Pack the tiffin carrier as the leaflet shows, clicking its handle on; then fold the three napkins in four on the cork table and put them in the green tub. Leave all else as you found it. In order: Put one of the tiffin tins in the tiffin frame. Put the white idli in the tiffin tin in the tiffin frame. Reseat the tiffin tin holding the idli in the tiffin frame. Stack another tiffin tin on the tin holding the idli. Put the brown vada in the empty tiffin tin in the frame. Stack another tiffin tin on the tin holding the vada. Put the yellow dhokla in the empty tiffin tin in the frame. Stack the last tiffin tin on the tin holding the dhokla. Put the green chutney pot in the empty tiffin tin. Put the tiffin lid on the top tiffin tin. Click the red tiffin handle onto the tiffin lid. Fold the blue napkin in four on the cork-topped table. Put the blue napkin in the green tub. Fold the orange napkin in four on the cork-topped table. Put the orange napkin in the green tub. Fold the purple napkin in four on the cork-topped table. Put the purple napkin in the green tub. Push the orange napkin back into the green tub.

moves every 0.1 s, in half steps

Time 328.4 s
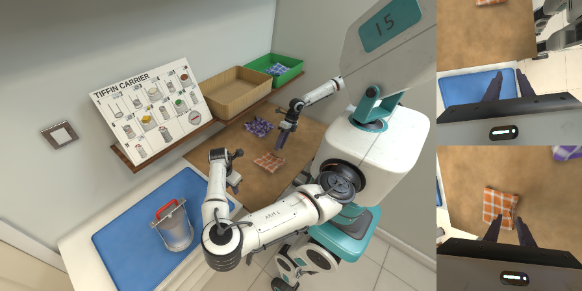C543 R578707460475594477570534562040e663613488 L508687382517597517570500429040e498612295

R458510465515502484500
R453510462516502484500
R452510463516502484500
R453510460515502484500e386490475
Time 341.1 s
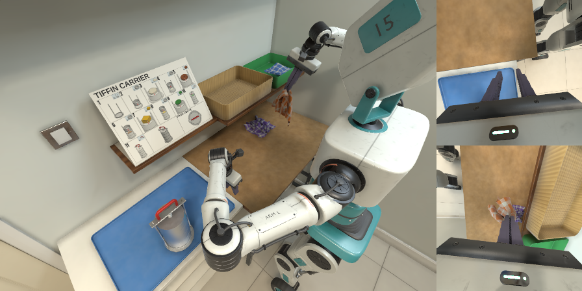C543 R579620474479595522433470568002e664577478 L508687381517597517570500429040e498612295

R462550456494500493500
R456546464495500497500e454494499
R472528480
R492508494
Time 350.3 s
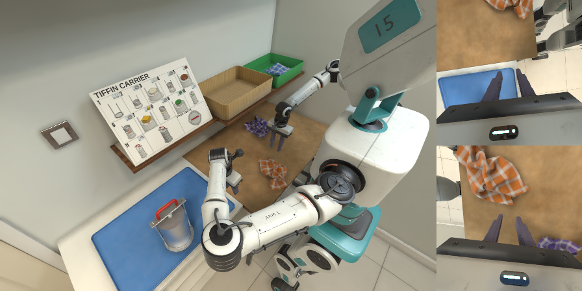C543 R575706462500600500430500571038e638604486 L508687381517597517570500429040e498613295

R503498505500506500500 L511504518498494500500
R508498508500512500500 L517508529499490502500
R513498509500514502500 L524510539497486503500
R515496511499518502500 L533512551497482503500
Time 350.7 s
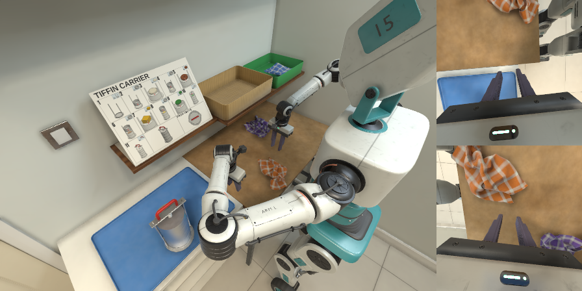C543 R577705463499600500435499576038e640604487 L511689388515598516575500434040e495612303

R518496514499522502500 L538514563497478503500e480492577
R520496516500522502500 L542516568495478503500e482490593
R520496516500524500500 L542516570495476503500e488494600
R520496514498524500500 L544516567495476503500e496500598
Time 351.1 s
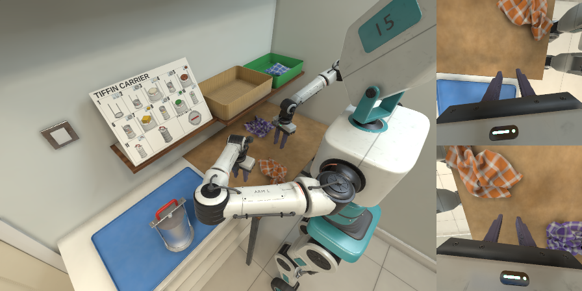C543 R581704467498600500450499586038e646603488 L521693402510599514586499448040e491611323

R520496516499524502500 L544516567495476503500e502500598
R520496516499524502500 L542516570495476503500e508502597
R518494516500524502500 L542516570497476503500e515504595
R520498516500524500500 L544520567497474503500e524508595
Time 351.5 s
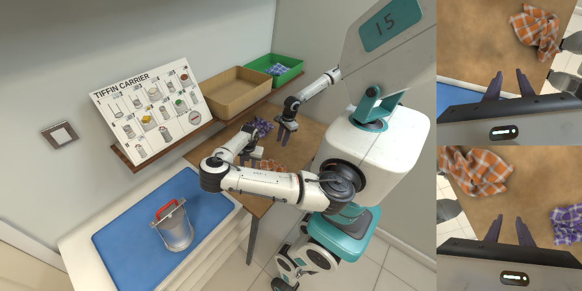C543 R586703470496600500467499594038e653603488 L530696418505599511594499465040e493611345

R520496516500524500500 L543522565496474501500
R520494516499524502500 L543530564494476501500
R521494517499524502500 L542538562494476501500
R520496516500524502500 L542540560496474501500
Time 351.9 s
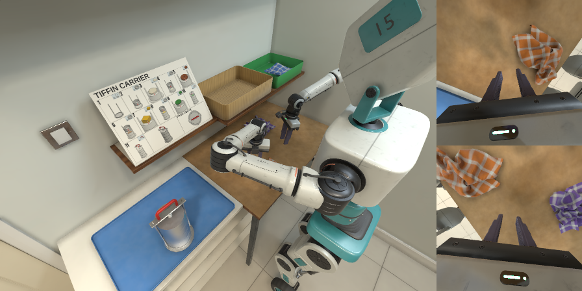C543 R590702474495600500485499599038e660603488 L540703432502600507599499484040e501615366

R520496516500524502500e534510498 L540540560496474501500
R518496516498524500500e539520499 L540540560494476501500
R520496516498524500500 L542540560494476500500
R518496516500524502500 L536540553496476499500
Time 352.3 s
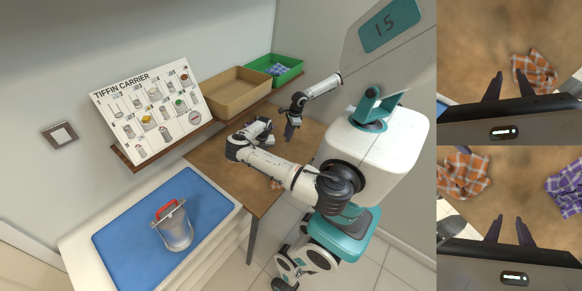C543 R595701477494600500504500600038e668606487 L549712445501600501600499504040e514623381

R518496514500522502500 L530540544498480500500
R516496513500516500500 L517542527500490502500
R516498513500510500500 L507540513500496502500
R511500512500506500500 L499530504
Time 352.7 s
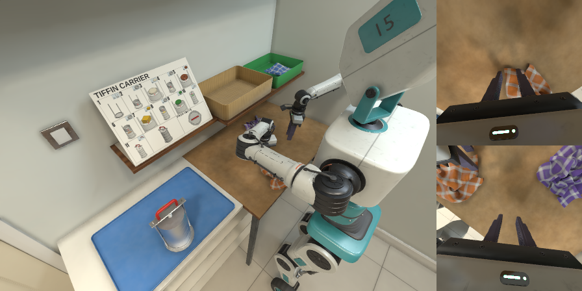C543 R598701480493600501517500599038e673607486 L554721452500600499599500514040e523629388

R509500510 L498520500
R506500507 L500512500
hold
hold
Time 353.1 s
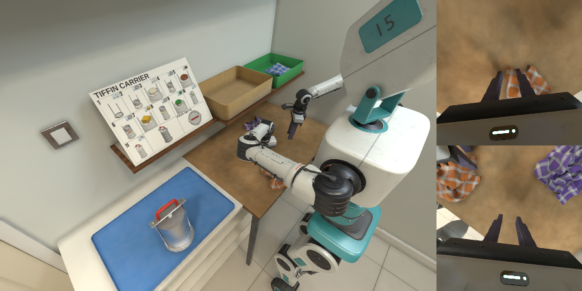C543 R600700481493600501518500598038e675607486 L554723452500600500599500514039e523630388

hold
hold
hold
R499500502
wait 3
L500508500500500500495
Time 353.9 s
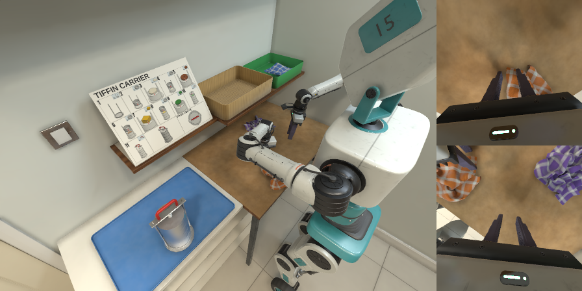C543 R600700482493600501518500598038e675607486 L554723452500600500599500514039e523630388

L502506500
L504506499500500502494
L502506500499500502494
L504506499
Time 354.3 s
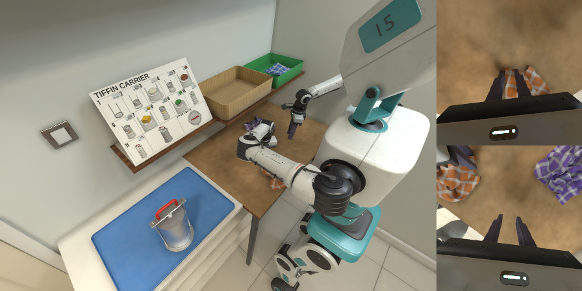C543 R600700482493600501518500598038e675607486 L555723452500600500599500513028e524631388

L504506499500500500494
L506506500
L504506499499500502494
L506506500
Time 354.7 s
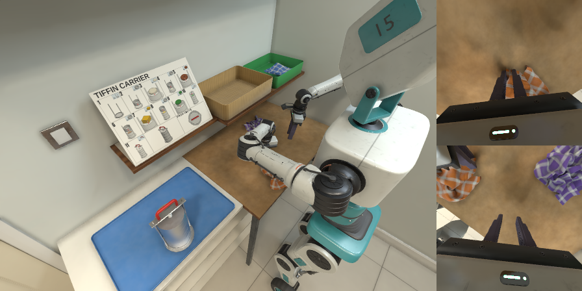C543 R600700482493600501518500598038e675607486 L556723452500600500599500514016e524631389

L506506499500500500494
L508506500
L508506498500502500497
L510506500
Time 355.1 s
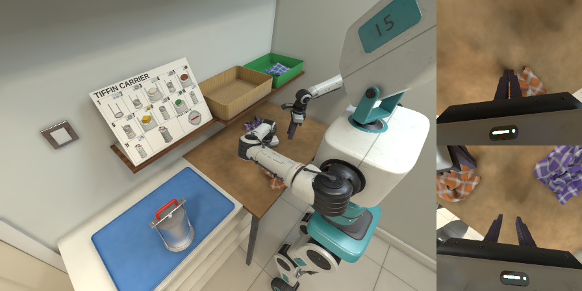C543 R600700482493600501518500598038e675607486 L557723452500600501599500513005e525631389

L510506500498500500497
hold
hold
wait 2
L506506499500502498504
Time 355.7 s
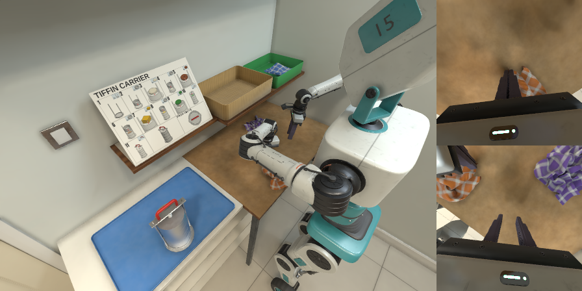C543 R600700482493600501518500598038e675607486 L558723453500600500599500514002e526631390

hold
hold
L503506497500500500500
hold
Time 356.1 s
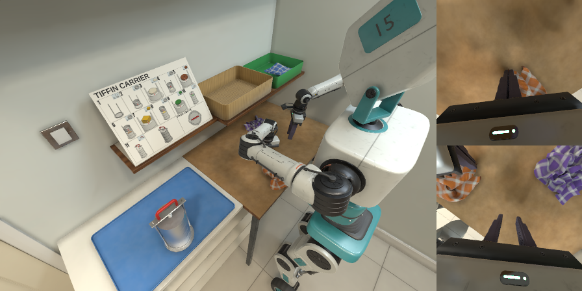C543 R600700482493600501518500598038e675607486 L558723453499600501599500513003e526631389

hold
hold
L500502494500498498500
L496494491500496498500
L489482488498494500500
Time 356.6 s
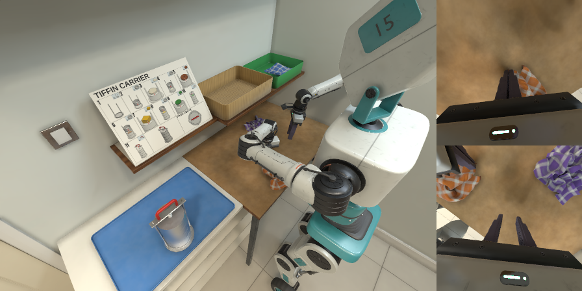C543 R600701482493600501518500598038e675607486 L558722452500600501599500515003e524630389

L484472485498492500500
L479470481500488500500
L475470475500484500500
L475478473500482502500
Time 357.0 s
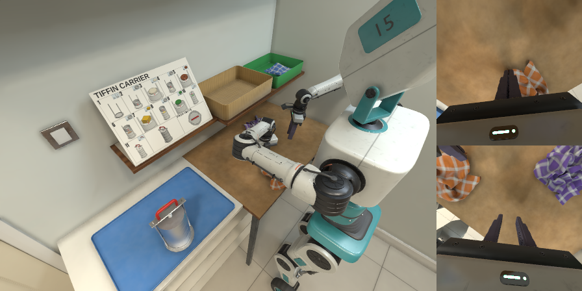C543 R600700482493600501518500598038e675607486 L553716448500600501597500524003e518626385

L475486475502480501500e472476478
L475490475502478501500e474482478
L473490474500478502500
L473490474500480502500
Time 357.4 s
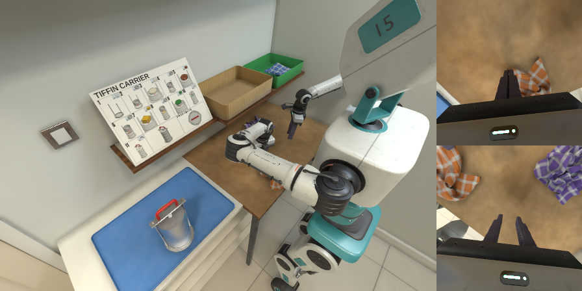C543 R600700482493600501518500598038e675607486 L547713442498600502592501539003e512622379

L473490476502480501500
L475492475502478501500
L475492473500478502500
L473490474501478504500
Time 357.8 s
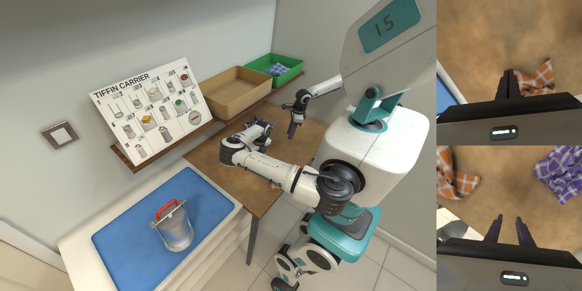C543 R600700482493600501518500598038e675607486 L542711436497600503584501554003e507620373

L473490476501478504500
L475492475500480502500
L475492473502480501500
L473490474502478501500
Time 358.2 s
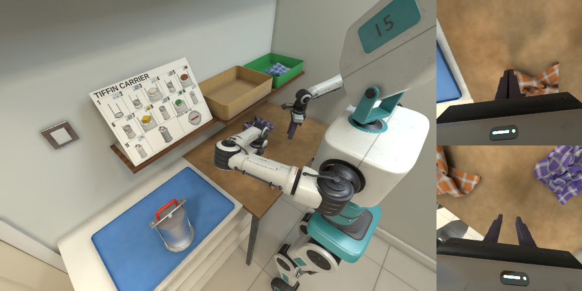C543 R600701482493600501518500598038e675607486 L536709430494600504574502567003e502618367

L473490474500478502500
L473490476500478502500
L475492475503478503500
L475492473503480503500
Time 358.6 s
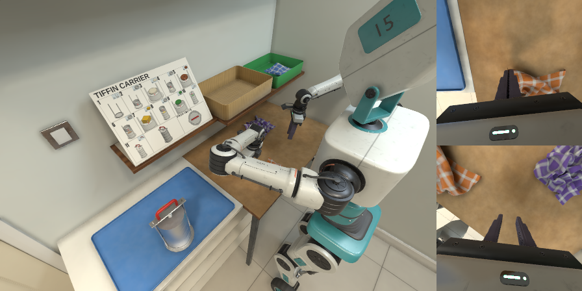C543 R600701482493600501518500598038e675607486 L530707425491600505562501579003e499616361

L473490474500480502500
L473490474500478502500
L475490475502478501500e488488470
L475490475502480501500e488486470
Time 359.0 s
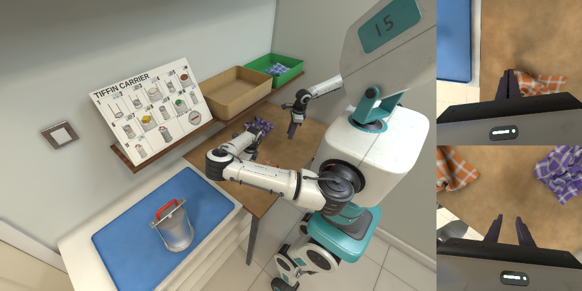C543 R600700482493600501518500598038e675607486 L524705419489599505548501588003e496614354

L478492477500482502500
L483496482500484502500
L486496485500488502500
L489496490500492502500
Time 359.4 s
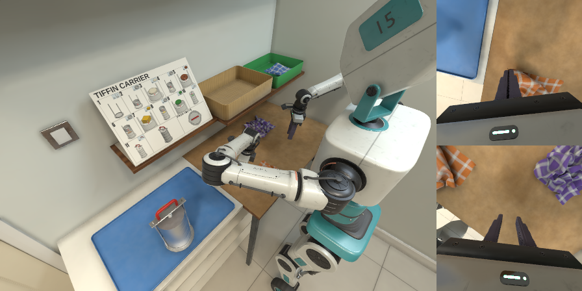C543 R600701482493600501518500598038e674606486 L520703415487599505537500593003e494613349

L494498493500494500500
L497500497
hold
hold
hold
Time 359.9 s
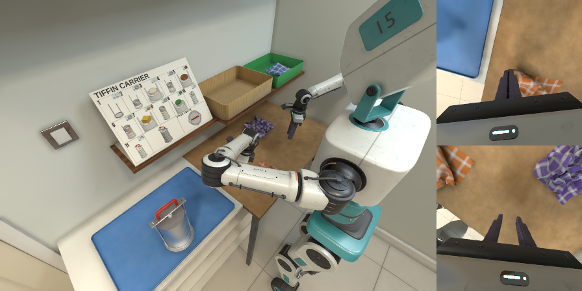C543 R600700482493600501518500598038e674606486 L519703414487599504535500594003e494613348

R495502497500498500500 L500500500502496500500
R490504494500494500500 L500500500501494498500
R485504489500488498500 L502500500501490496500
R480506484500484498500 L502500500500484494500
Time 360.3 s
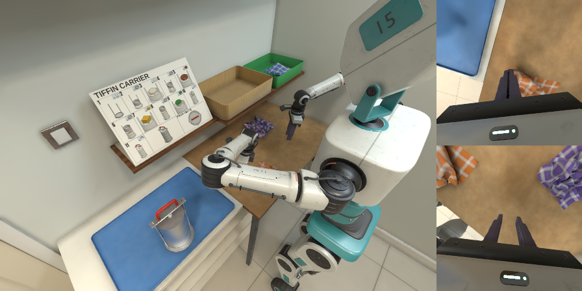C543 R597701480494600501511500599038e671606487 L519703414489599504529499596003e494613347

R473508482501482498500 L500500500502478493500
R468508477501478498500 L502500500502476491500
R465508476500474498500 L504500499501474489500
R465510474500474498500 L502500501501472489500
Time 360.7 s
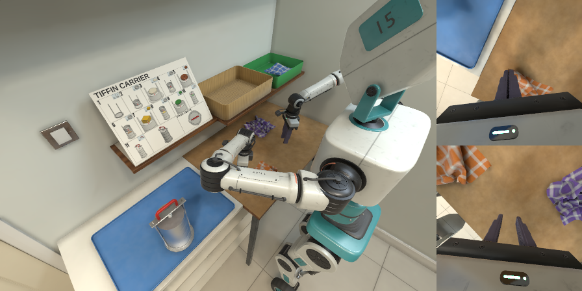C543 R590703475496600500494500600038e662606488 L520703414496600504509496599003e493614345

R465510474501474498500 L502500501504472491500
R465510474501474498500 L502500501504472491500
R465508476500476498500e450496498 L504500501501472489500
R465510476500476498500 L504498501501474489500
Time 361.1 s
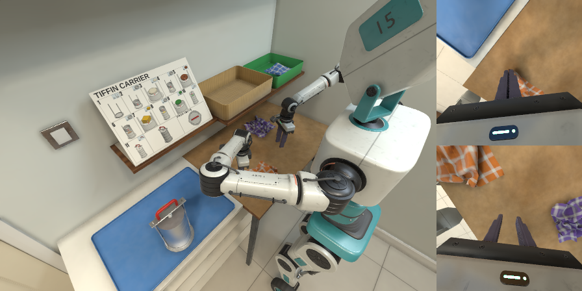C543 R582705469498600500474499597038e650606488 L520703414502600506487494599003e493616343

R463510476500474498500 L502498500501474489500
R463510474500474498500 L502500500501472489500
R463510474501474498500 L502502501504472491500
R462510472502474500500 L502500501504472491500
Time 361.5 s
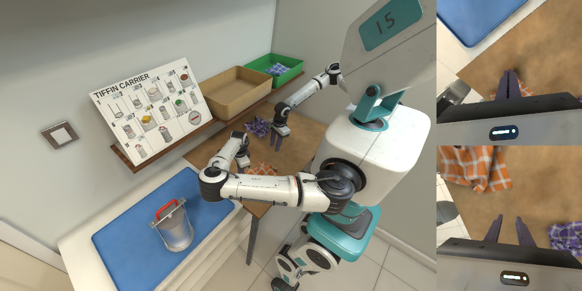C543 R573708463500600500455500589038e639608487 L521703414508599509466494594003e492618339

R457516467500476500500 L502498501501472489500e499500488
R450524465500478500500 L502500501501472489500
R447526460500478500500 L502502501501472489500
R446528458498478500500 L502500501503474489500
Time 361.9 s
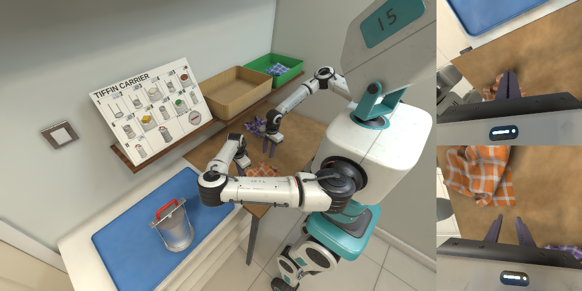C543 R562713455501600500440500580038e625611483 L521703415514598513446497584003e492618336

R452530465498480500500 L502498501504476491500
R462534472500484500500 L502500501502476491500
R478534485500490502500 L502500501500480494500
R492534494 L500498502500484494500
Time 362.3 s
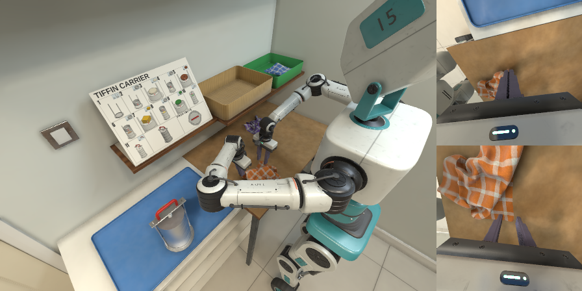C543 R555720450501600500432501573038e615617478 L522703415517597517433499574003e491620333

R500528498 L500498502501490496500
R500518500 L500500500501494498500
R500508502
L500500500500498500500
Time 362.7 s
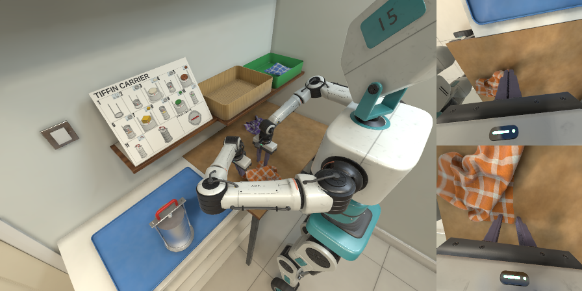C543 R555723450500600499432501573038e615619478 L522702415518597519430500571003e491620332

hold
hold
R500508502500502500494
R500506500
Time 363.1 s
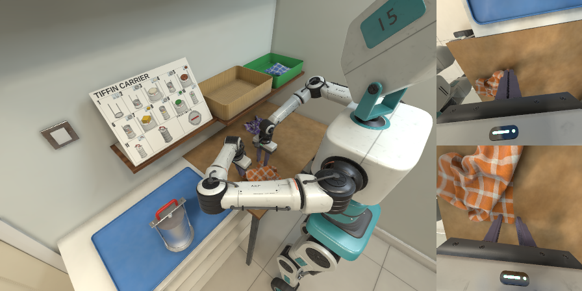C543 R555723450501600499432501574038e615619478 L522702415518597518430500571003e491620332

hold
hold
R500506502500500502494
R502506500
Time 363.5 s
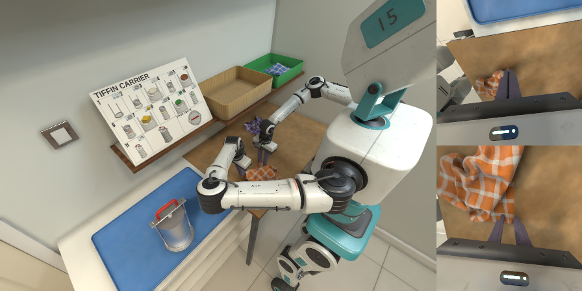C543 R556723449501600499432501574027e615619478 L522702415518597518430500571003e491620332

R504506499502500500494
R505506497
R505506497500500502494
R507506496
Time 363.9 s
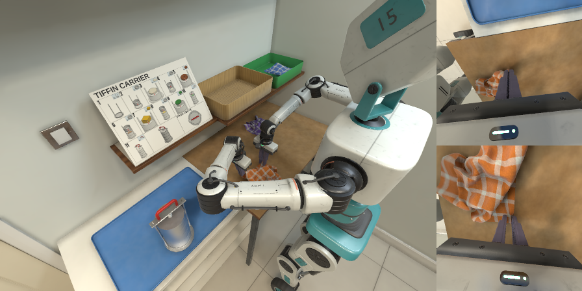C543 R556723449500600499432500573015e615619478 L522702415518597518430500571003e491620332

R507506496500500500495
R509506494
R509506494500500498497
R512506491
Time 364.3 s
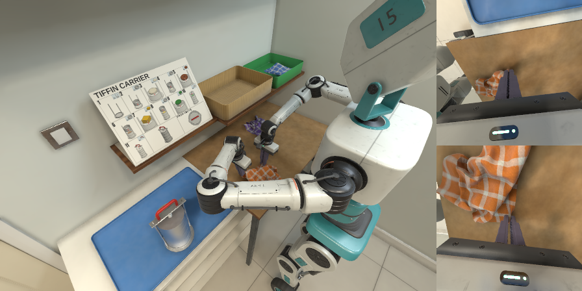C543 R557723448500600500432500573007e615619478 L522702415518597518430500571003e491620332

R512506491500500500497
hold
hold
hold
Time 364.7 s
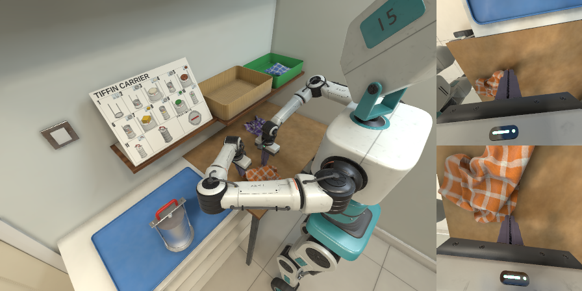C543 R558723447500600500432500573002e616619478 L522702415518597518430500571003e491620332

R506506499500502498497
hold
hold
R506498499500500498504 L502494500
R508490498 L502488501
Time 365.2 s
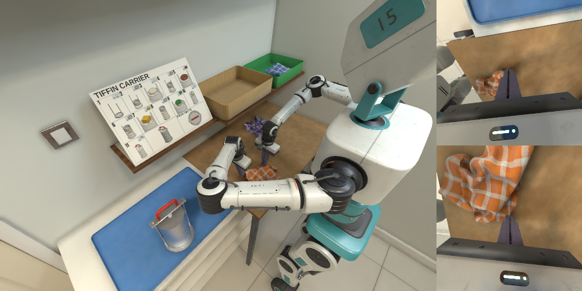C543 R558723447500600500432500574002e616618478 L522702415518597518430500571003e491620332

R504474501500498500500 L504480501
R502458501 L506472500
R505446503 L504462501
R507440504500498500500 L505456503
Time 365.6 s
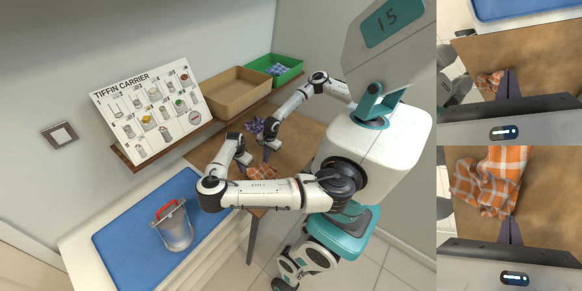C543 R559714447500600500432500573002e618613480 L523696415518597519430500571003e491617331

R507434504 L508454506
R508432506500498498500 L509454510
R508434508500496498500 L509452510
R508434515500498500500 L507452513
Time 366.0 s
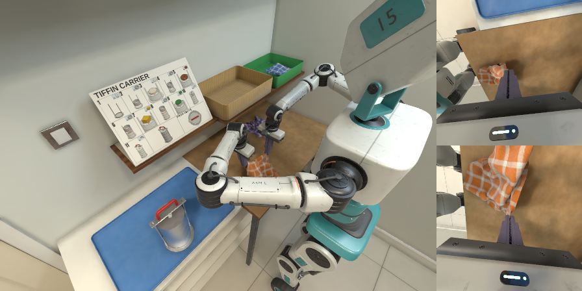C543 R561699449500600500430500571002e623605482 L525685417518597518430500571003e491613333

R511434518e526458506 L508452515
R512436524 L506452515
R511438526 L505452513
R511438526 L505454513
